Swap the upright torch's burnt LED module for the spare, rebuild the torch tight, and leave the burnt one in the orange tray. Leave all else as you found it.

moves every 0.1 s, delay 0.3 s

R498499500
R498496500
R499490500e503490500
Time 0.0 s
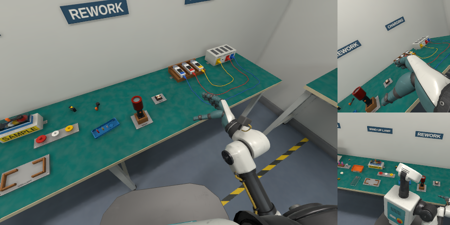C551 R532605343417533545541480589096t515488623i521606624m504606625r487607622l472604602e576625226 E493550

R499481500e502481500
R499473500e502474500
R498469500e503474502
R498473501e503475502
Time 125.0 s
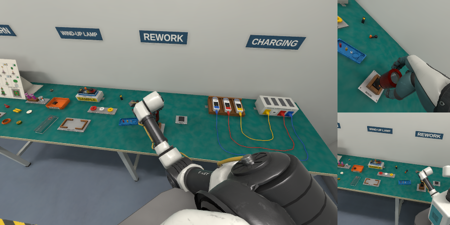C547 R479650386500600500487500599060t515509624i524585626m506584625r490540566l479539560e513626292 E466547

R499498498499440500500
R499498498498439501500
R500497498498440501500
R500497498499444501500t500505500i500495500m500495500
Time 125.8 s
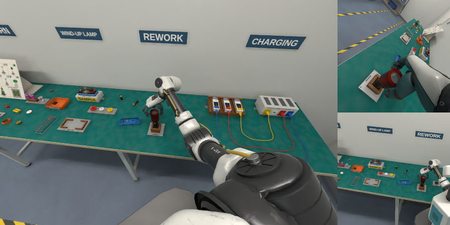C548 R479650385501600501401501486058t515510624i524583626m506583625r490540566l479539560e526611317 E466547

R501498498500498500500i500495500m500495500
R500498498500504500500i500494500m500495500
R500498499500509500500t500507499i500497499m500497499
R500498499500518500500t501522497i499492498m500492497r500500498l500500498
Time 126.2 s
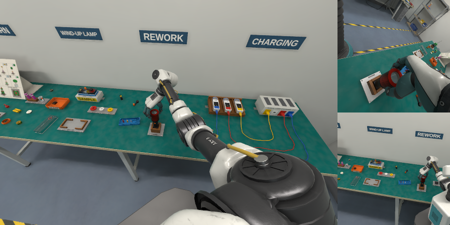C548 R479650385500600500411500455048t516514624i524577626m506577625r490540566l479539560e520603323 E466547

R500498499500529499500t503534492i498486496m499487495r500500497
R500498499500541499500t503536490i498483496m499483494r500500497l501500497
R500498499500550500500t504536490i498481496m499481494r500500497
R500498499501556500500i498480495r500500497l501500497
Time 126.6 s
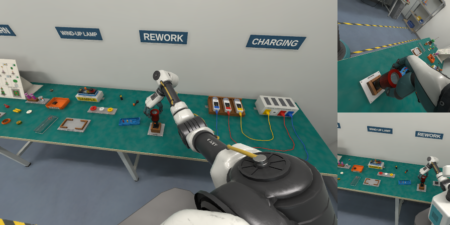C548 R479650385500600500407500464044t515514624i524574625m506574625r490540565l479539559e522606321 E466547

R499498499501558500500r500500497
R499498499501558500500r500500497l500500498
R499498499500558500500i497481495r500501497l500500498
R500498499500558500500
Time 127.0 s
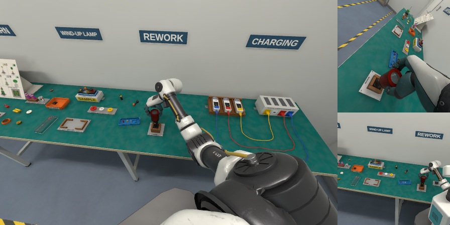C548 R479650385501600500403501525042t515516624i524573625m505573625r490540561l479539556e529618309 E466547

R500498499500559500500l500501498
R500498499500559499500r499501498
R500498499500558499500
R500498499500558499500
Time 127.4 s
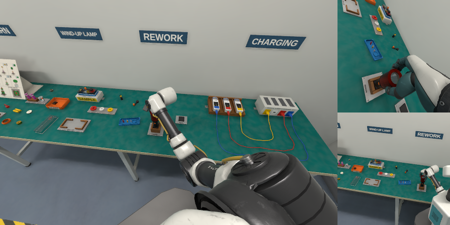C548 R479650386500600499448500585042t515516624i524573625m505573625r491540558l479539553e521626296 E466547

R500498498500558499500r500502499l500501499
R500498498500559499500
R500498498500559499500
R500498498500557499500
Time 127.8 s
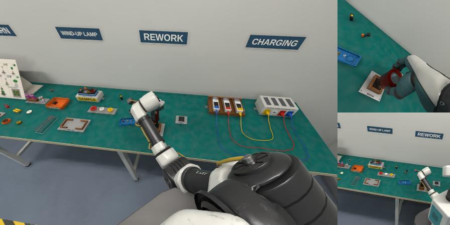C547 R479650386499600500513500599042t515516624i524573625m505573625r490541556l479540552e506624291 E466547

R500498498500557500500
R500498498500551500500t502521496i499489498m501490497
R500498498500541500500t500502500i500499500m500499500
R500498498500527500500t500498500i500502500m500502500
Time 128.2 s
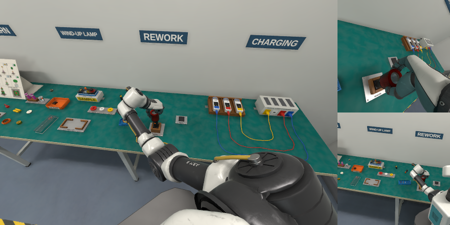C547 R480650386500600500584500554042t515516624i524573625m505573625r490543556l478541551e495613301 E466547

R500498498500513500500t500496500i500504500m499504500
R500498498t501493500i500509500m500509500r500499502l500499501
Ri500510500m500510500r500498504l500499503
Rt500497500i500506500m501506500r500499503l501498506
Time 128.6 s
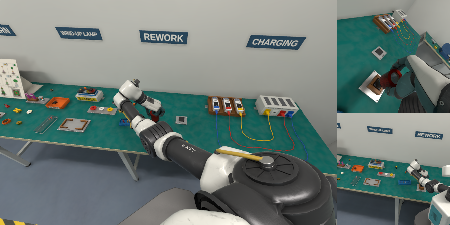C548 R480650385500600500600500500046t514513624i524575626m505575626r490543556l478541551e489598313 E466547

R500498498500499500500t500501500r500499506
R500498499500491500500
R500499499500480500500r500500504l500500503
R499499499500466500500r500500502l500500502
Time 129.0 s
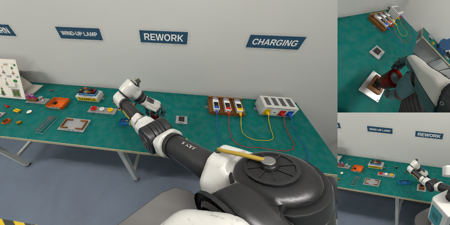C548 R480650385500600500600500497062t515507625i524585626m505585626r490541559l478540554e489596313 E466547

R499499498500455500500r500500502
R499498498500446500500l500500501
R500498498500443500500
R500498499500440500500
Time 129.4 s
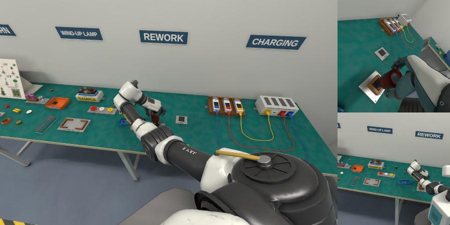C548 R480650385500600500598500520061t515509625i524585626m506585626r490541564l478539558e491604308 E466547

R500498500501440500500
R500498500501440500500
R499498499501440500500
R499498498500440500500
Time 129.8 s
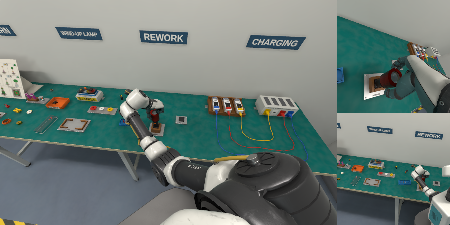C547 R480650385499600499558501581061t515509625i524585626m506585626r490541565l478539559e500619295 E466547

R499498498500440500500
R499497499500440500500
R499498499500440500500
R499498499499440500500
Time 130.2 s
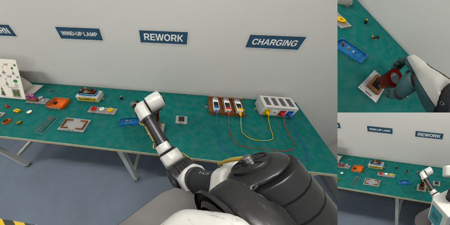C547 R479650386500600500483500599061t515509625i524585626m506585626r490541565l478539559e514626292 E466547

R499499498499441500500
R499497498499440501500
R499497498499440501500t500502500i500498500m500497500
R500497498498447501500t500505500i500495500m500495500
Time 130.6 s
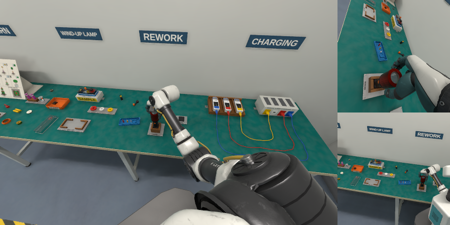C547 R479650385501600501417501556061t515509625i524585626m506585626r490541565l478539559e528623302 E466547

R500497498498455500500m500495500
R500497497499469500500t500504500i500495500m500495500
R500496497500481500500t500504500i500495500m500494500
Rt500499500i500495500m500494500
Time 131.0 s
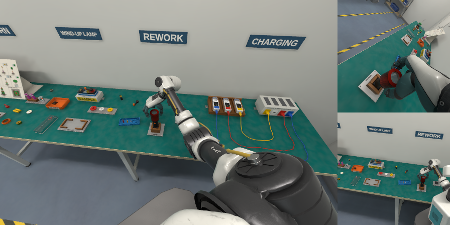C548 R479650385501600501400501491058t515510625i524583626m506583626r490541565l478539559e525611317 E466547

R500498498500499500500i500494500m500494500
R500498499500505500500i500494500m500500499
R500498499500510500500t500502500i500499500m500498499
R500498499500520500500t501517498i499494499m500492498r500500499l501500499
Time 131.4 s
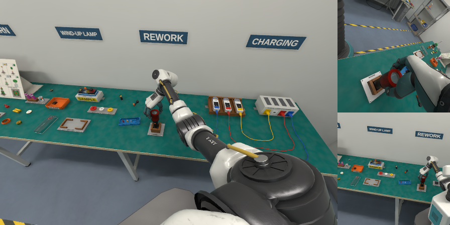C548 R479650385500600500411500454047t515514625i524576626m506576626r490541565l478539559e520603323 E466547

R500499499500531500500t502531494i498488497m500486496r500500497l501500497
R500499499501543500500t503537490i498482495m500482494
R500499499501551500500t503535490m500481493r500500497l501500497
R500499499500556500500t504536490i497480495m500479493r500500497
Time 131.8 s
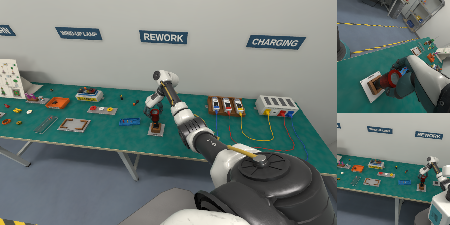C548 R479650385500600500406500466045t515514625i524573626m506574625r490541565l478539559e522606321 E466547

R500499499500558500500m499479493l501501498
R500499499500558500500t504536489r500500497l500500498
R500499499500559500500
R500499499500559500500t504537489i498481495m500481493r500501497l500500498
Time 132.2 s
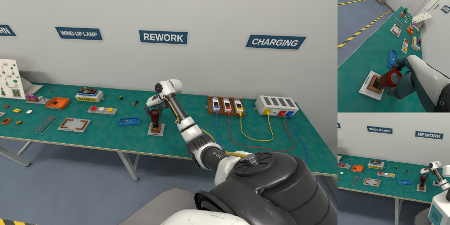C548 R479650385500600500404500528042t515516624i525572625m507574625r490541561l479539556e530619309 E466547

R500499499500559499500
R500499499500558499500
R500499499500557499500r499501499l500501499
R500499498500558499500
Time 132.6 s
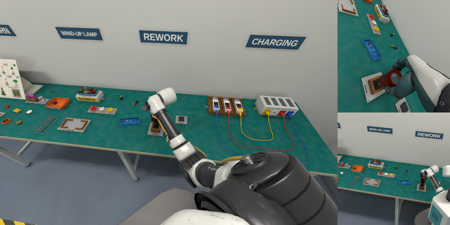C547 R479650386499600500452500588042t515515624i524572626m505573625r490541558l479539553e521626295 E466547

R500499498499559499500
R499499498499558499500
R499499499500559499500r500501499l500501499
R500499498500558499500
